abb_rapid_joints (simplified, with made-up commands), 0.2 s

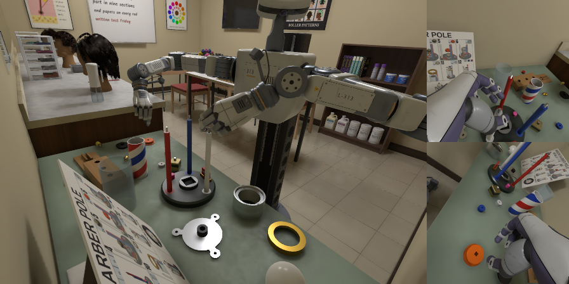R joints 97 92 -103 112 116 -59 -59, 420 -380 106, 6 -3 -100, 37 93 0, 15, tips 15 25 124, 16 68 125, 6 43 74, -10 40 66, -22 39 59. L joints 86 59 -76 120 83 -45 71, 510 79 254, -11 -70 -71, -99 15 0, 28, tips 15 -25 125, 23 -68 126, 6 -68 125, -10 -40 66, -21 -39 60. Torso joints 575. Base. Camera 932 446 470, -69 -58 -44, -66 75 5
T_ROB_R: MoveAbsJ [97.0,92.4,-102.6,112.1,115.9,-59.4,-58.6], v10, fine, tool0;
T_ROB_R: g_MoveTo 15.2;
T_ROB_R: Set_thumb [15.3,25.4,124.0];
T_ROB_R: Set_index [15.6,68.0,125.2];
T_ROB_R: Set_middle [6.2,43.3,73.9];
T_ROB_R: Set_ring [-10.1,40.4,65.9];
T_ROB_R: Set_little [-21.8,39.1,59.3];
T_ROB_L: MoveAbsJ [85.6,59.4,-76.0,120.4,82.7,-45.2,71.4], v10, fine, tool0;
T_ROB_L: g_MoveTo 27.9;
T_ROB_L: Set_thumb [15.3,-25.3,124.7];
T_ROB_L: Set_index [23.3,-68.1,125.7];
T_ROB_L: Set_middle [5.8,-68.4,125.4];
T_ROB_L: Set_ring [-10.1,-39.8,66.0];
T_ROB_L: Set_little [-21.1,-38.7,59.9];
Set_torso [574.6];
Set_base [0.0,0.0,0.0];

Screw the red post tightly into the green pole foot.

T_ROB_R: Set_thumb [15.4,25.8,124.0];
T_ROB_R: Set_index [15.4,68.1,125.2];
T_ROB_R: Set_middle [6.1,43.6,73.5];
T_ROB_R: Set_ring [-10.2,40.8,65.8];
T_ROB_R: Set_little [-21.6,39.2,59.3];
T_ROB_L: MoveAbsJ [82.5,59.6,-77.2,120.7,79.3,-42.6,71.6], v150, fine, tool0;
T_ROB_L: Set_thumb [15.2,-24.8,124.7];
T_ROB_L: Set_index [23.4,-68.0,125.7];
T_ROB_L: Set_middle [5.8,-68.3,125.5];
T_ROB_L: Set_ring [-10.1,-39.9,65.7];
T_ROB_L: Set_little [-20.8,-38.7,59.9];
